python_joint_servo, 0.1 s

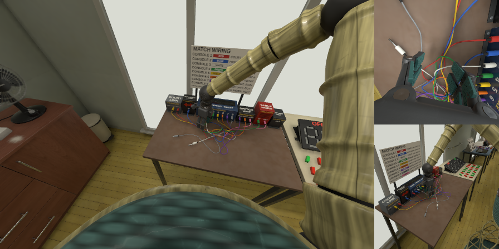R joints 127 14 31 108 -56 -41 -1, 695 -69 91, -1 -1 -100, 86 -52 0, 64. Torso joints 630. Base. Camera 129 4 697, 67 4 -74, 6 -100 0
arm.servo_j([2.210, 0.237, 0.535, 1.881, -0.969, -0.707, -0.019])
arm.gripper.move(0.064)
torso.move(0.630)
base.move(0.000, 0.000, 0.000)

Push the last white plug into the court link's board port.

arm.servo_j([2.205, 0.257, 0.579, 1.961, -1.079, -0.709, -0.222])
